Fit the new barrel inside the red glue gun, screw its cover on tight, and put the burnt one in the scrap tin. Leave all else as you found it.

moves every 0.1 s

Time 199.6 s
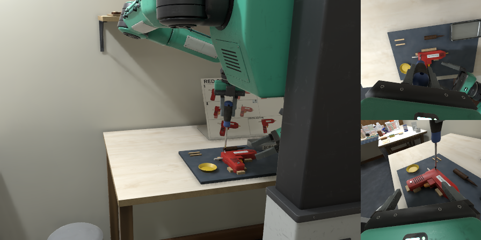C516 R570620556412547507508500600110e628588459 L546592573500600504599500488031e465504540

L499501498499556502500
L499501498499556502500e503493502
L499500498499555502500
L499500498500555502500
L499500498500555502500e501494501
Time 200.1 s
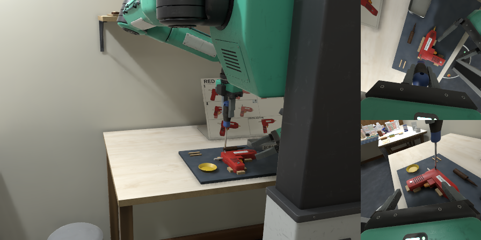C516 R570620556412547507508500600110e628588459 L546592572503600502539501408031e464501540

L498500499500555502500
L499500499500555502500
L499500499500555502500e505496502
L499500499500555502500
L499500499500555501500
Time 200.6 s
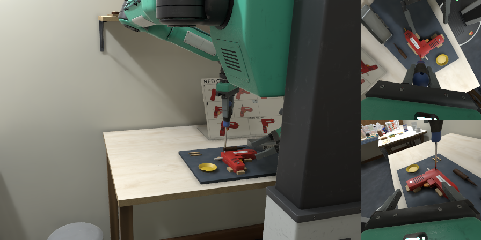C516 R570620556412547507508500600110e628587459 L546592572504600498441501420031e465498541

L499500499500555501500e505497502
L500500499501556501500
L500500498501556501500
L500500499500555501500e506498502
L500500499500555501500
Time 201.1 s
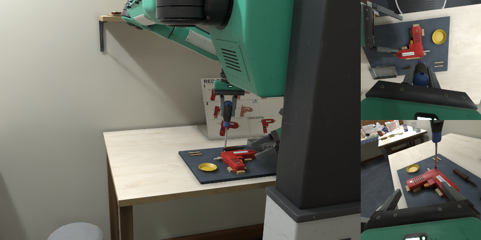C516 R570620556412547507508500600110e628587459 L546592572500600496401501511031e468497542

L500500499500552500500
L500500499500537500500e503500501
L500499499500520499500
L500494498500505499500
L500490498500491499500
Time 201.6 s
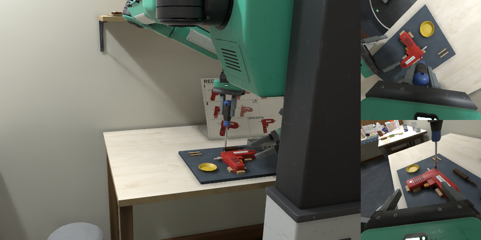C516 R570620556412547507508500600110e628587459 L546590572499600497415501552031e468496542

L501492498500471499500e499497500
L501496499501454499500e497499499
L500498499501446499500e497502499
L500499499500445499500
L500500499500446499500e497502499
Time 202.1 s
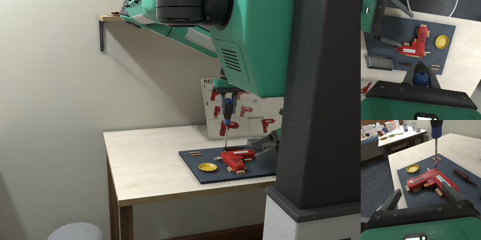C516 R570620556412547507508500600110e628587459 L546589572502600497403501477031e467496541

L500499500501445500500
L500499500501444500500
L500499499501445499500e497501499
L499499499501445499500
L500499500500445499500
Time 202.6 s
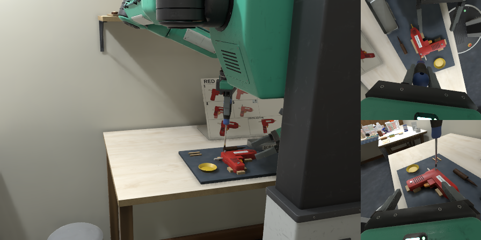C516 R570620556412547507508500600110e628588459 L546589572503600500471501404031e465496541

L500499499500445499500e498502499
L499499499501445499500
L500499499501445499500e501504500
L500500499500445499500
L500499500501445499500e501504500
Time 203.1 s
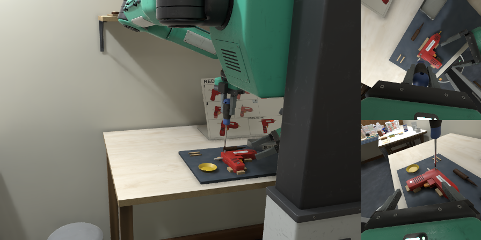C516 R570620556412547507508500600110e628588459 L546589572501600503575501433031e465498541

L499499500501445499500
L499499499501444499500e501504500
L499499499500445499500
L500499499501445499500
L499499499501445499500e500507499
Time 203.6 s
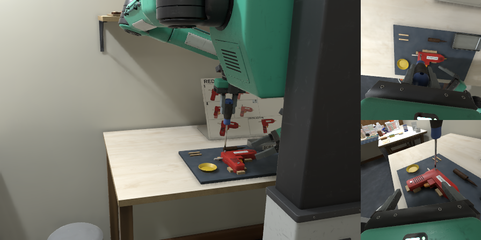C516 R570620556412547507508500600110e628588459 L546590573498600503595501531031e465502540

L499500498501445499500
L500499498501448499500e500507499
L500499499501458499500
L500499499500471499500
L500499499500485500500
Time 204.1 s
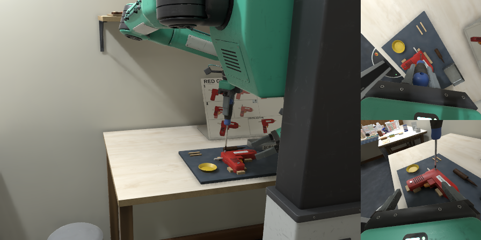C516 R570620556412547507508500600110e628588459 L546590572497600500547501588031e465505540

L499499499
hold
hold
L500500499
L500502499501500500500e502498501
L500505499
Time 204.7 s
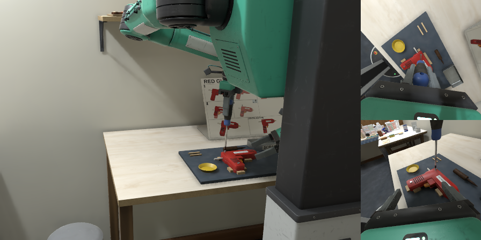C516 R570620556412547507508500600110e628588459 L546590572496600501546501589031e466505540

L500506499500504500500
L500504499500523500500
L500501499500543500500
L500501499499554500500e500494501
L500501499499556501500
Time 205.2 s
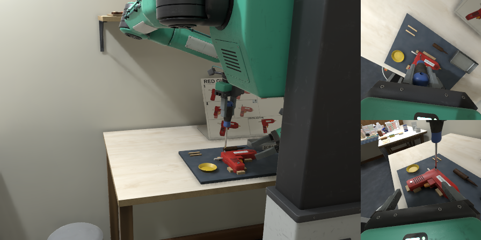C516 R570620556412547507508500600110e628588459 L546592573498600503585500553031e466504540

L500501498500556501500e500492501
L500501498500556501500
L499501498499555501500
L499501498499555501500e500493501
L499501498499555501500
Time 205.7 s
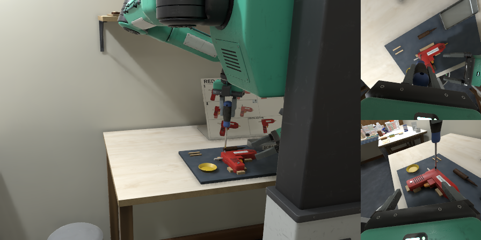C516 R570620556412547507508500600110e628588459 L546592573502600504589500454031e465500541

L500500498500556502500
L499500498500556502500
L499500498500556502500e502496501
L499500498500555501500
L499500498500554502500e505496502
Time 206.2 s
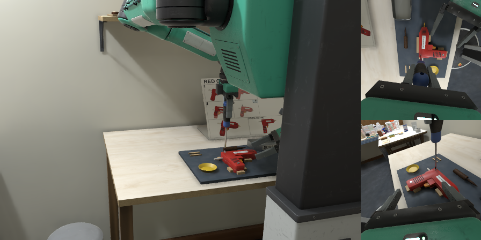C516 R570620556412547507508500600110e628588459 L546592572505600501504500400031e465498541

L499500499500554502500
L499500499500555502500
L499500499500555501500e505497502
L499500499500555501500
L499500499500556501500
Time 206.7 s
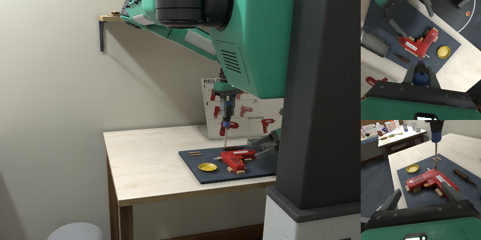C516 R570620556412547507508500600110e628588459 L546592572503600497416501445031e467496542

L499500499500556501500e504499501
L499500499500555501500
L500500498500554501500
L500500498500547501500e506499502
L500499499500536500500
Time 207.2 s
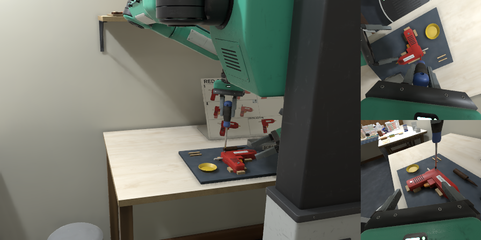C516 R570620556412547507508500600110e628587459 L546592572498600496408500540031e469495542

L499494499500516500500
L500490498500495500500
L500491498500471499500e496495499
L500496498501454499500e497500499
L500499499501447499500e497503499
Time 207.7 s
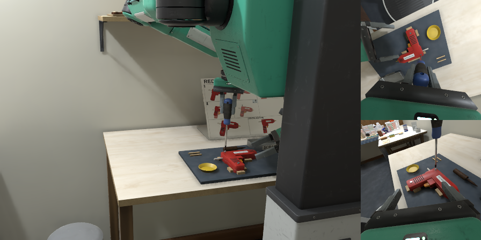C516 R570620556412547507508500600110e628587459 L546589572500600496402500518031e468494542

L500500499501445499500
L500500499500445499500e497503499
L500498499500445499500
L500499500501446499500e497500499
L500499499501445499500
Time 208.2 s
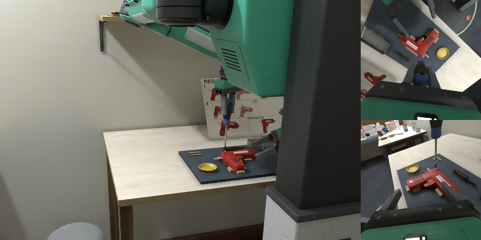C516 R570620556412547507508500600110e628587459 L546589572503600498435501424031e466495541

L500498500500445499500e500502500
L500499499500445499500
L500499500501445500500e500501500
L500499500501445500500
L500499499501445499500e500501500
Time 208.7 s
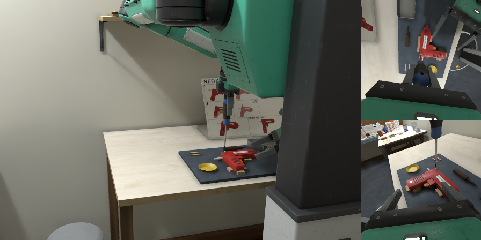C516 R570620556412547507508500600110e628588459 L546589572503600502532501405031e466496541

L499499499501445499500
L499499500500445499500e501504500
L500499499500445498500
L500499499501446499500e501504500
L499500499501445499500
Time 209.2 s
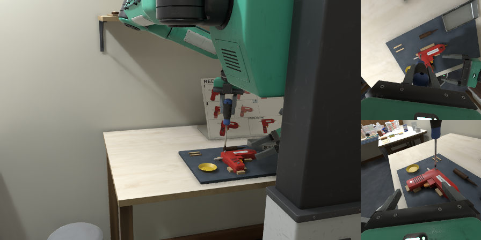C516 R570620556412547507508500600110e628587459 L546589573500600504598500479031e466497541

L499499499501444499500e501504500
L499499499501445499500
L500499499501446499500e502507500
L500500498500447499500
L499499499500458499500e501504500
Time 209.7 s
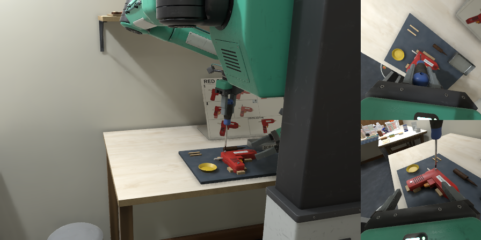C516 R570620556412547507508500600110e628588459 L546590573497600502568501573031e466501541

L499499499501471500500
L500499499501485500500
hold
L499499499
hold
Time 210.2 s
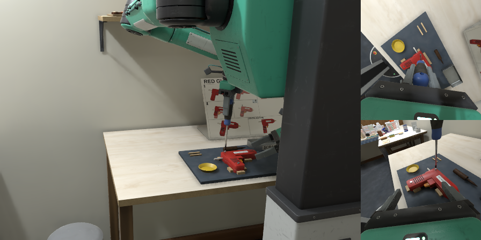C516 R570620556412547507508500600110e628588459 L546590573496600501546500589031e467501541

hold
L500504499
L500508499500504500500
L500506498500523500500
L500501499500543500500e499497500
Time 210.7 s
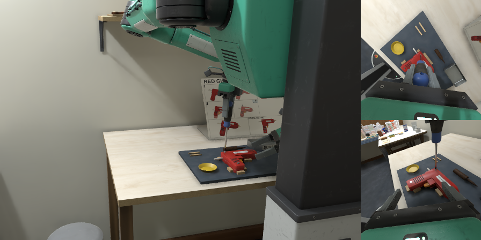C516 R570620556412547507508500600110e628588459 L546592573496600502558501581031e467502541

L500501499499553500500
L500501499499555501500e501494501
L500501498500556501500
L500501498499555501500e501494501
L500501498499556501500
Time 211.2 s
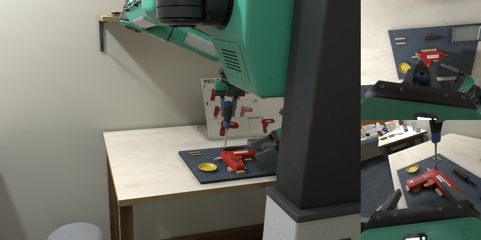C516 R570620556412547507508500600110e628588459 L546592573500600504600500504031e466499541

L500501498499556501500
L499501497500556501500e499495500
L499501497500555501500
L499501498500556502500
L500500498499556502500
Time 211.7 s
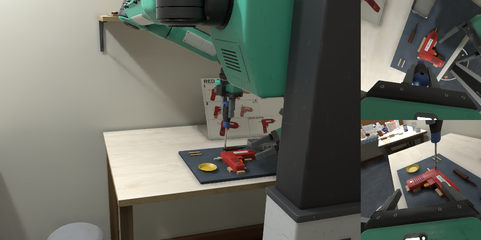C516 R570620556412547507508500600110e628588459 L546592572504600502545500411031e465497541

L499500498500556502500e505496502
L499500498500556502500
L499500498500555502500
L499500498500555502500e503499501
L499500499500555501500
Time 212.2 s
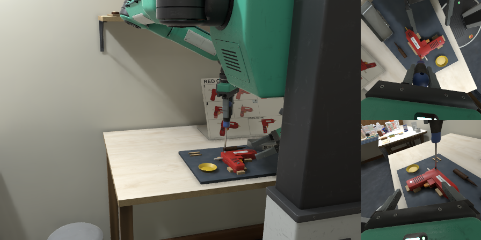C516 R570620556412547507508500600110e628588459 L546592572504600498445501416031e467496542

L499500499500555501500e506500502
L499500499500555501500
L499500499500555501500e506499502
L500500499500555501500
L500500499500554501500
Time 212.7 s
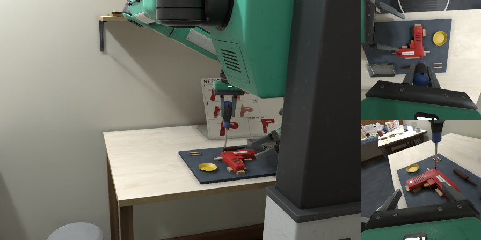C516 R570620556412547507508500600110e628588459 L546592572500600496400500504031e469495542

L500500498500547501500e504500501
L500499498500536500500
L500495498500517500500
L500490498500495499500
L500491499500471499500e496495499
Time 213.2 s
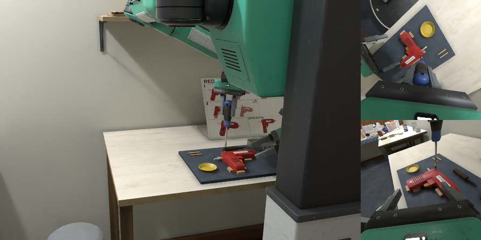C516 R570620556412547507508500600110e628587459 L546591572498600497415500552031e469494542

L499496499500454499500e499498500
L500499499500447499500e497500499
L500499499501445499500
L501499499501445499500e497502499
L500499499501445499500
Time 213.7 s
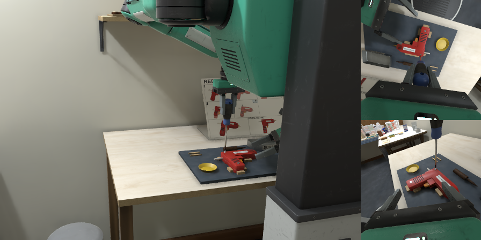C516 R570620556412547507508500600110e628587459 L546590572502600497406501466031e468493542

L500498500500445500500e497499499
L500499500500445499500
L500499500501445499500e500502500
L500499499501445499500
L500499499500445499500e500501500
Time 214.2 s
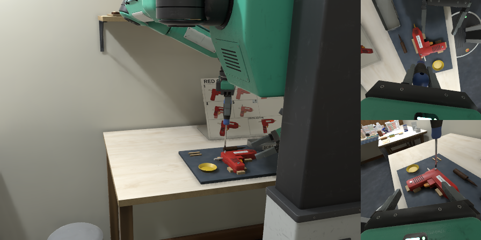C516 R570620556412547507508500600110e628587459 L546589572504600500491501400031e466494541

L499500499500444499500
L499499500501445500500e500500500
L500499499501445499500
L500499499500444499500e503502501
L499499500500445499500
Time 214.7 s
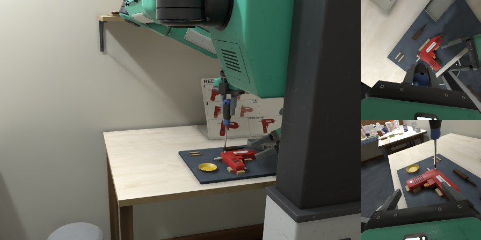C516 R570620556412547507508500600110e628588459 L546590572502600503582500442031e466494542

L499499500501446499500
L499499499501445499500e501504500
L499499498501444499500
L499499499501445499500e504504501
L500500499501445499500
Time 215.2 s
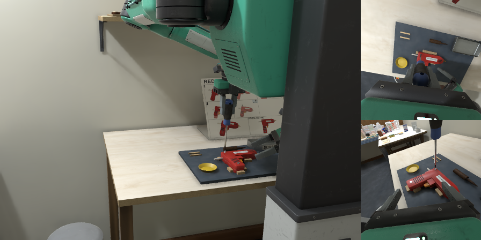C516 R570620556412547507508500600110e628587459 L546590573498600503591500541031e467496542

L500499499501447499500e501505500
L499499498500458499500
L499499499500472499500
L500499499501486500500
L500499499501495500500
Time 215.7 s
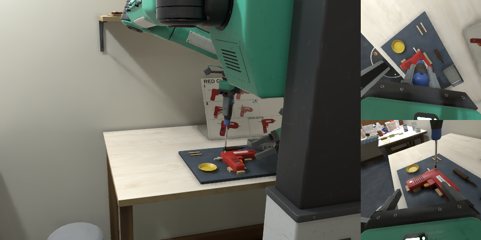C516 R570620556412547507508500600110e628588459 L546590573496600501547500588031e467499542

hold
hold
L499504499
L499509499500504500500
L500507499500523501500e503499501
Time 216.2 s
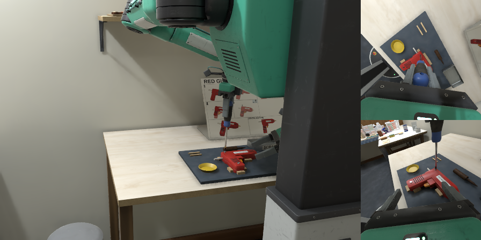C516 R570620556412547507508500600110e628588459 L546592573496600501548501588031e468500541

L500502499500543501500e502495501
L500501499500554501500
L500501499500556501500e499496500
L500501499500556501500
L500501498500555501500e499496500
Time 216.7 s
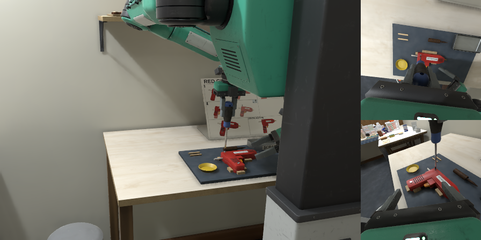C516 R570620556412547507508500600110e628587459 L546592573499600504599500514031e467497542

L500501498500556501500
L500501498499556501500e499495500
L499501498499556501500
L499501498500556501500
L499501498500556501500e500499500
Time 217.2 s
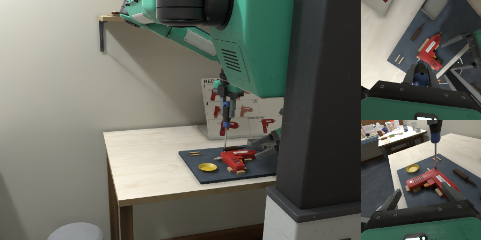C516 R570620556412547507508500600110e628588459 L546592572503600503570500429031e466495541

L500501498500556502500
L500501498500556502500
L499501498500555502500e503500501
L499501498500556501500
L499500498500555501500e503499501
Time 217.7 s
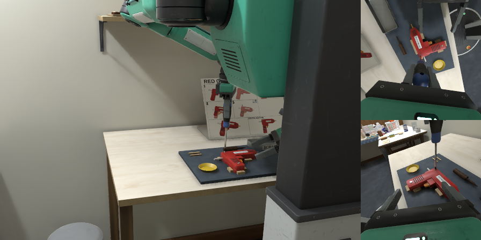C516 R570620556412547507508500600110e628588459 L546592572504600499464500407031e467495542

L499500499500555501500
L499500499500556501500e506500502
L499500498500556501500
L500500498500555501500e506499502
L500500499500555501500
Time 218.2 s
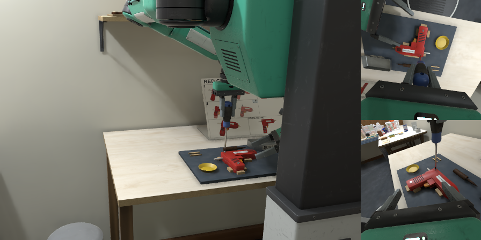C516 R570620556412547507508500600110e628588459 L546592572501600496401500484031e469494542

L500500499500554501500
L499500499500547500500e503500501
Re501498502 L499499499500536500500
L500495498500516500500
L500490498500495500500
